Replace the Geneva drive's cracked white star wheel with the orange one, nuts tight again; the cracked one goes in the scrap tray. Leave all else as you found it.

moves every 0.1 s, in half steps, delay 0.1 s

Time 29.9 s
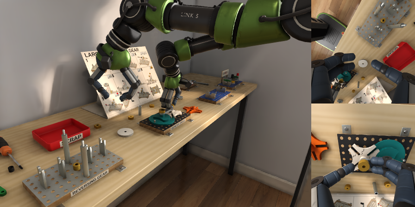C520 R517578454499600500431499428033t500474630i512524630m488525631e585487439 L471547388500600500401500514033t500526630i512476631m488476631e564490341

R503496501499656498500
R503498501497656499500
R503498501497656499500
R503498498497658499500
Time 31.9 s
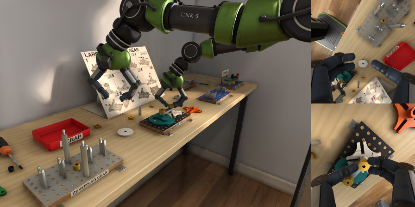C520 R517578454500600500600500507017t500482628i512517629m488517629e614492439 L471547388500600500401500514033t500526630i512476631m488476631e563490341

Rt500507497
Ri500496499
R504500500500486500500m500494498
R504500500500456500500
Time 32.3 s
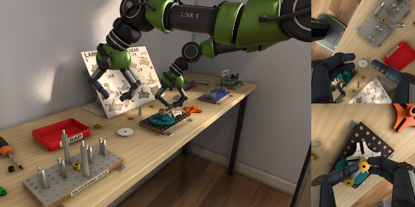C520 R517578454500600500600500506017t500483628i512516630m488517630e614492439 L472547388500600500401500514033t500526630i512476631m488476631e564490341

R504500500500426500500i500495498
R503500498500398500500
R503500498500374500500
R503500498498356501500
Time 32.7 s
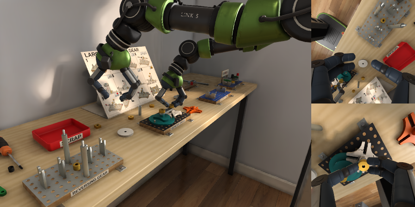C520 R517578454501600501589499545017t500482628i512516630m488516630e611492439 L471547388500600500401500514033t500526630i512476631m488476631e563490341

R503498498498346501500
R504498500498342501500
R504498500498340501500
R504498500497340499500
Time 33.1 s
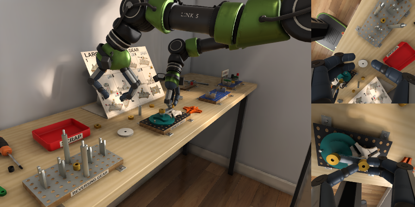C520 R517578454499600502513498599016t500482628i512516630m488516630e596490445 L471547388500600500401500514033t500526630i512476631m488476631e564490341

R504500500498340497500
R503498501498340497500
R503498501498340497500
R503498501499342498500
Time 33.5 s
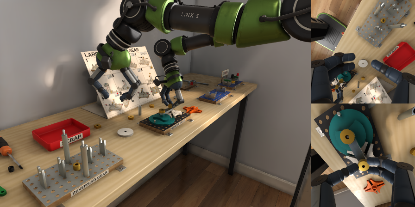C520 R517578454499600501439498579017t500482628i512516630m488516630e585487447 L472547388500600500401500514033t500526630i512476631m488476631e564490341

R503498501501342497500
R503498501501342497500
R503498501501340497500
R503498501501340497500
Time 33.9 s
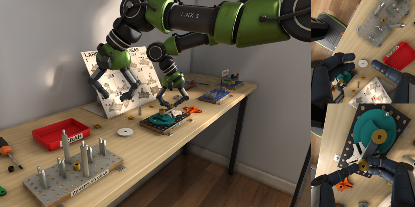C520 R517577454499600500401499490017t500482628i512516630m488516630e578485443 L472547388500600500401500514033t500526630i512476631m488476631e564490341

R503500501502342499500
R501500502503342498500
R501500502503342498500
R501500502503342498500
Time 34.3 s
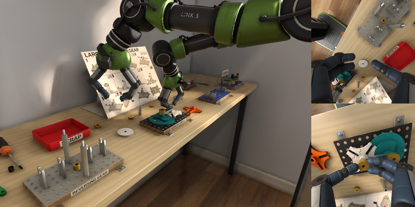C520 R517577454499600499446499416017t500482628i512516630m488516630e588488439 L472547388500600500401500514033t500526630i512476631m488476631e564490341

R503500501502342499500
R502500499501342502500t500506498m500495497
R502500499501342502500
R503500498501350502500
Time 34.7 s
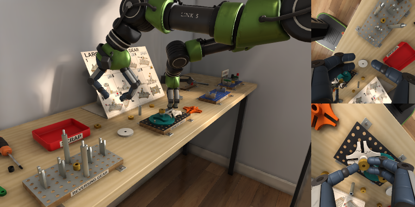C520 R517577454501600499533499405016t500483628i512517630m488516630e603491439 L471547388500600500401500514033t500526630i512476631m488476631e563490341

R503500501501364502500
R504500500501380502500
R503500501499416503500t500503499i500496498m500497498
R504500500499482503500t500501500i500499500m500499500
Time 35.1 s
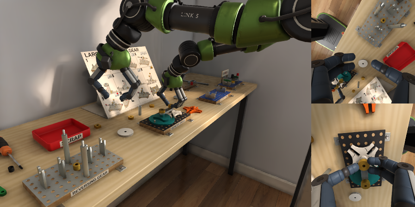C520 R517577454501600501584499445016t500483628i512517630m488516630e611492439 L471547388500600500401500514033t500526630i512476631m488476631e563490341

R503500501499544503500t500499500i500501500m500501500
R504500500499592503500t500497500i500503500m500502500
R504500500499622503500t500496500i500504500m500504500
R503500501499642503500t500494500i500506500m500507500
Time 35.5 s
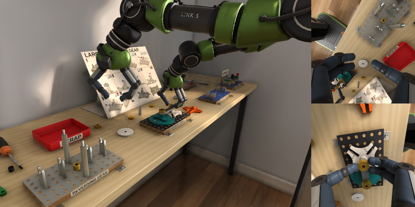C520 R517578454501600500563499422022t500479629i512519630m488518630e609492439 L472547388500600500401500514033t500526630i512476631m488476631e563490341

R500498500501654502500t500494500i500505500
R500498500500658500500
R500498500502658499500t500498500i500502500
R502498499499658498500
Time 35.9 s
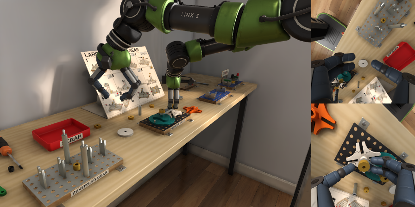C520 R517578454499600500480499402033t500474629i512524630m488524630e595490438 L472547388500600500401500514033t500526630i512476631m488476631e563490341

R503498498499658498500
R503498498499658498500m500501501
R503498498499658498500
R503498498497658499500
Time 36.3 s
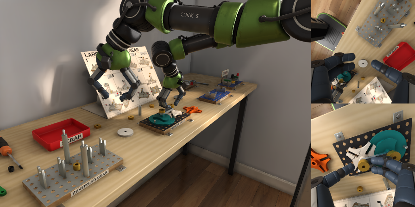C520 R517578454499600501411499454033t500474629i512524630m488525631e581486441 L471547388500600500401500514033t500526630i512476631m488476631e564490341

R503498498497658499500t500500501
R503498501497656499500
R503498501497656499500
R501498502497656499500
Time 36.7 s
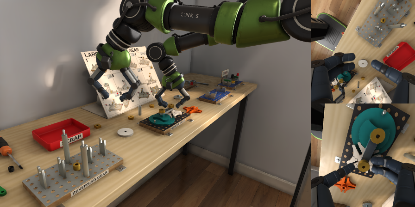C520 R517578454499600501409499541034t500474630i512524630m488525631e578485446 L471547388500600500401500514033t500526630i512476631m488476631e564490341

R502498499497658499500
R503498498498658501500
R503498498498658501500
R503498498498658501500
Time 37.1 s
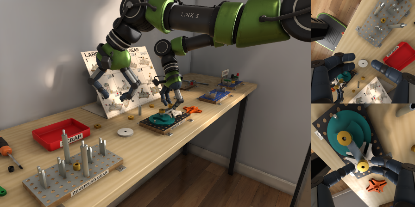C520 R517578454500600501475499597034t500474630i512524630m488525631e589488447 L472547388500600500401500514033t500526630i512476631m488476631e564490341

R502498499498658501500
R502498499498658501500
R500500500499656503500
R502500499501650502500t500507500i500494501m500493500
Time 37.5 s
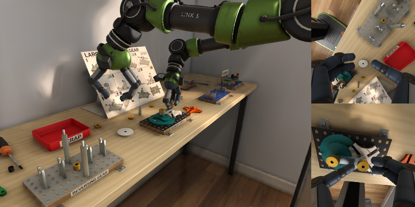C520 R517578454501600500561499579034t500474630i512524630m488525631e604491442 L472547388500600500401500514033t500526630i512476631m488476631e564490341

R500500500502634503500t500512500i500488501m500488500
R500498500502620503500t500512499i500488500m500488499
R499498498502596503500t500502499i500499499m500499499
R502498499502562503500t500503496i500502498m500500498
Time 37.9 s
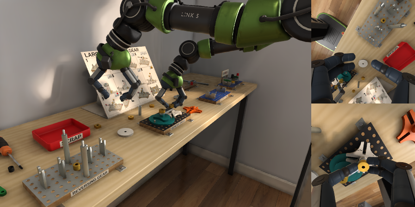C520 R517578454501600500597499526017t500482631i512515631m488516631e611492439 L472547388500600500401500514033t500526630i512476631m488476631e564490341

Rt500506495i500499497m500498497
hold
Rt500506497i500495498m500495498
R502498499500500500500t500505498i500496499
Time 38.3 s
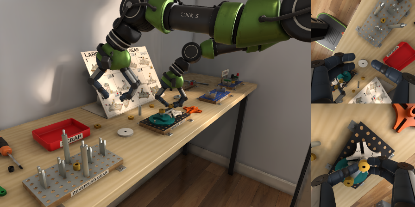C520 R517578454500600501600500507017t500483628i512516629m488517630e614492439 L471547388500600500401500514033t500526630i512476631m488476631e564490341

R502498499500498500500i500497500m500496499
R503500501500474500500i500497499
R504500500500440500500i500496499m500495498
R503498498500412500500t500506497
R503498498500386500500t500507497i500495499m500494498
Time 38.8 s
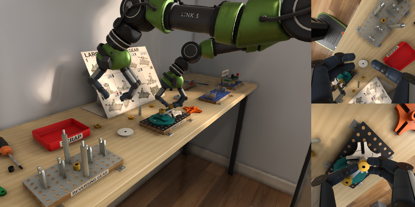C520 R517578454501600501598499518016t500482629i512516630m488516630e613492439 L472547388500600500401500514033t500526630i512476631m488476631e564490341

R502498499498366501500t500509496i500495498m500494497
R503498498498350501500
R503498498498344501500
R503498498497342499500
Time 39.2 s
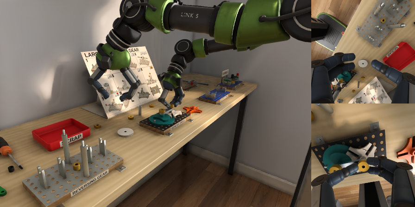C520 R517578454500600502554499584016t500482629i512516630m488516630e602491443 L472547388500600500401500514033t500526630i512476631m488476631e564490341

R504498500497342499500
R504498500498342497500
R504498500499342498500
R504498500501342497500
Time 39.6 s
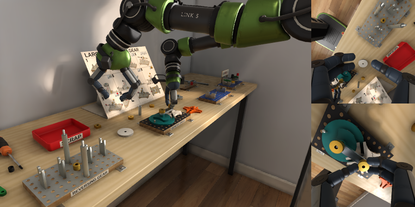C520 R517578454499600501468498595016t500483629i512516630m488516630e587488447 L471547388500600500401500514033t500526630i512476631m488476631e564490341

R503498501501342497500
R503498501501342497500
R503498501500342496500
R503496501501344497500
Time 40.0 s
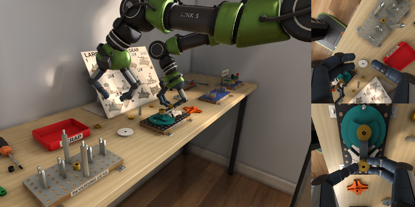C520 R517578454498600501406498534016t500483629i512516630m488516630e578485445 L472547388500600500401500514033t500526630i512476631m488476631e564490341

R501496502501344497500
R501496502501344497500
R501494502502342499500
R501494502502342499500
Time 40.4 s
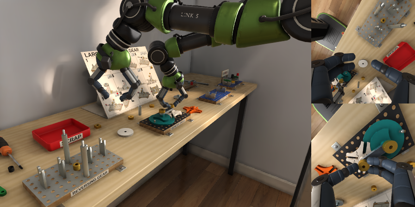C520 R517578454499600500409499458016t500483629i512516630m488516630e580486441 L472547388500600500401500514033t500526630i512476631m488476631e564490341

R501492502502342499500t500508496i500494496m500493496
R500494500502342499500
R502494499502342499500
R504494500503342501500
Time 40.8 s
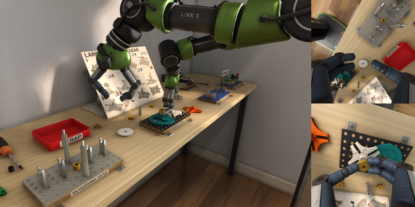C520 R517577454500600499488499401015t500484628i512516630m488516630e597490438 L472547388500600500401500514033t500526630i512476631m488476631e564490341

R504494500501344502500
R503494501501356502500
R503496501499372503500
R502496499499388503500
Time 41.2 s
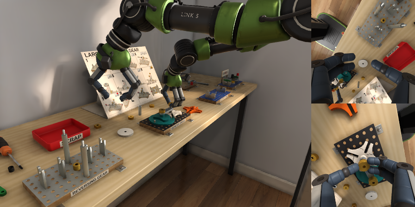C520 R517576454501600500568499427015t500484628i512516630m488516630e611492439 L472547388500600500401500514033t500526630i512476631m488476631e564490341

R500492500500422504500t500506498i500493497m500492496
R498488501
R501490502501484502500
hold
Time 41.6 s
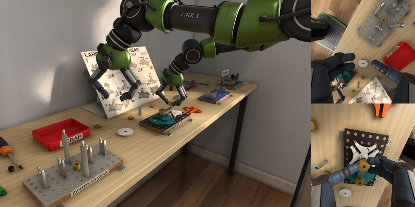C520 R517575454500600500592500461016t500483629i512516630m488516630e615492439 L472547388500600500401500514033t500526630i512476631m488476631e563490341

hold
hold
R503494501 L512498514
R503492505 L525498532
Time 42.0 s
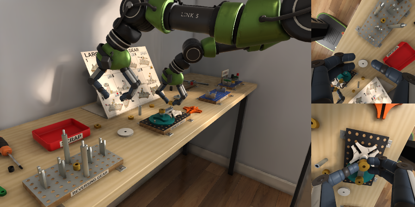C520 R517574454500600500593500463016t500483629i512516630m488516630e615492439 L472547388500600500401500514033t500526630i512476631m488476631e563490341

R504486528500506500500 L547500565
R507484556500514500500 L566504594
R512486597500540500500 L580522618
R514492628498568501500 L588544629500502500500
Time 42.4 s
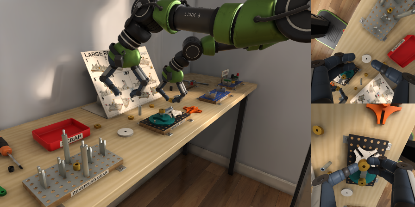C520 R517572460500600500591500459016t500483629i512516630m488516630e615492439 L479547399499600500401499514033t500526630i512476631m488476631e561490339

R517496650500598500500 L591576634502516499500
R517500658500616500500 L592596636502536499500
R516504652502620499500 L592604636501568497500
R515512639502612499500 L591598630501594497500
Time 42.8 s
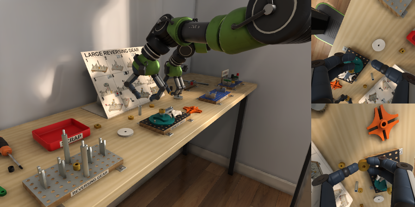C520 R520572487500600498550499413016t500483629i512516630m488516630e606492442 L495562424499600499405499530033t500526630i512476631m488476631e550491343

R512530604503586498500 L579576614501598497500
R509550568503558498500 L563556589502586499500
R506570531 L540542558504556500500
R504578511503512501500 L520536527504532500500
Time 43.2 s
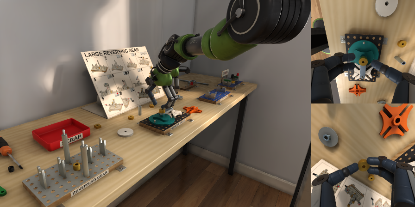C520 R521580501500600499512499401015t500483629i512516630m488516630e595489448 L506573441499600499431500572033t500526630i512476631m488476631e547492350

R503574501 L507530508
R501560497 L501520502502504499500
R501540497
R501522497500500500500t500505498i500495498m500494497
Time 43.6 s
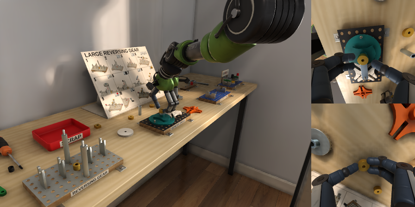C520 R521590501500600500510500401015t500483629i512516630m488516630e589488451 L507577442500600500435500576033t500526630i512476631m488476631e546492352

Rt500502499i500498499m500498499
Rt500499500i500501500m500501500
Rt500498500i500502500m500502500
Rt500497500i500504500m500504500
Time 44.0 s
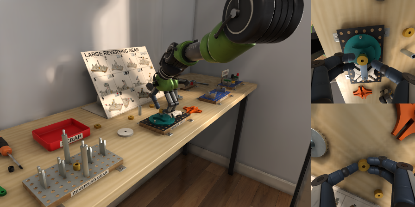C520 R521592501500600500510500401018t500481629i512517630m488517630e587487452 L507577442500600500435500576033t500526630i512476631m488476631e546492352

Rt500496500i500505500m500505500
Rt500494500i500505500m500505500
Rt500494500
hold
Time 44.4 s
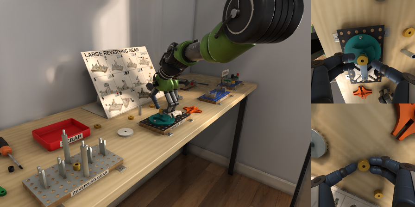C520 R521592501500600500510500401029t500476629i512522630m488522630e587487452 L507577442500600500434500576033t500526630i512476631m488476631e546492352

Rt500497500
R502496499t500497500i500502500m500502500
R502482499t500499500
R502464499t500501500
R502434499
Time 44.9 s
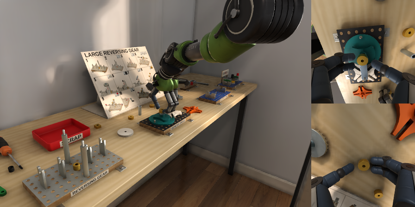C520 R521591501500600500510500401034t500472629i512524630m488524630e589488451 L507577442500600500434500576033t500526630i512476631m488476631e546492352

R500408500
R502388499
R506380499
R523378496
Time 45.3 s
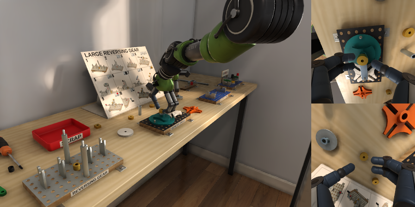C520 R521576501499600500510500401033t500474629i512524630m488524630e597490447 L507577442500600500434500576033t500526630i512476631m488476631e546492352

R548384491
R588402484
R624426479
R649456474
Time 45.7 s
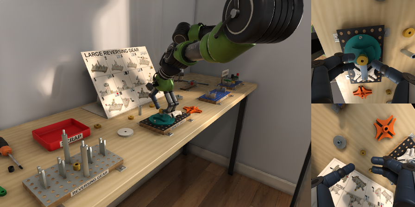C520 R527559500499600500510500401033t500474629i512524630m488524630e606491443 L507577442500600500434500576033t500526630i512476631m488476631e546492352

R658480474
R649494474
R630498478
R592500484
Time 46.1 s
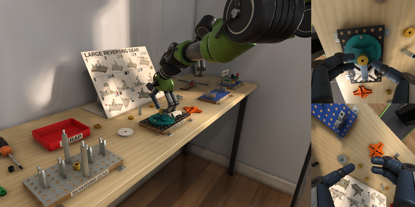C520 R555554496499600500510500401033t500474629i512524630m488524630e629490428 L507577442500600500434500576033t500526630i512476631m488476631e546492352

R556500489
R527500494
hold
hold
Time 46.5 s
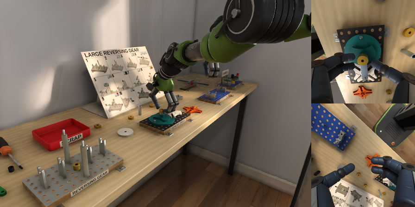C520 R564554494500600500510500401033t500474629i512524630m488524630e633489423 L507577442500600500434500576033t500526630i512476631m488476631e546492352

hold
L501502497t500499500
L500504496t500497498i500502499m500502499
Lt500496500i500503500m500503500
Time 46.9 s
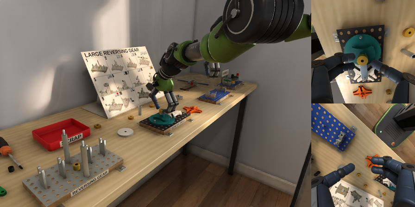C520 R565554495500600500510500401033t500474629i512524630m488524630e633489423 L507577442500600500434500576032t500525629i512476631m488476631e546492352

Lt500489500i500512500m500512500
Lt500499500i500501500m500501500
Lt500494497i500505498m500505498
Lt500501500i500505500m500505500
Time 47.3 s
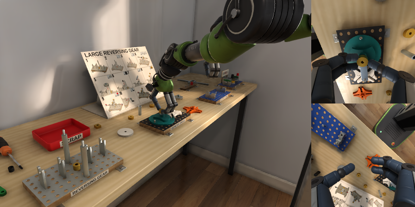C520 R564554495500600500510500401033t500474629i512524630m488524630e633489423 L507578442500600500434500576021t500519629i512481630m488481630e546492352

Lt500501501i500504501m500504501
Li500499501m500501501
Lt500496498i500501498m500501498
Lt500491496i500505497m500504497
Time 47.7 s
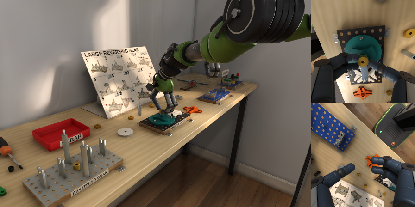C520 R565554494500600500510500401033t500474629i512524630m488524630e633489423 L507578442500600500434500576019t500519629i512483631m488484631e546492352

L500500500500494500500t500492496
L502500499500464500500m500505498
L502500499500430500500i500506498m500506498
L501500497500394500500t500493497i500507497m500507497
L501500497500370500500t500492496i500507497
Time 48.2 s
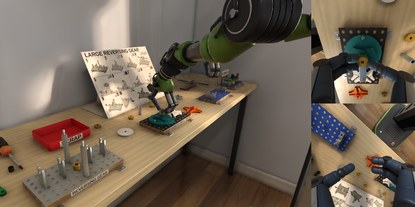C520 R564554494500600500510500401033t500474629i512524630m488524630e633489423 L507578442501600500419501559016t500517628i512484630m488485630e545492355

L501500497499352503500t500491495i500508496m500507496
L501500497499344503500
L501500497499342503500
L501500497498342501500t500491496
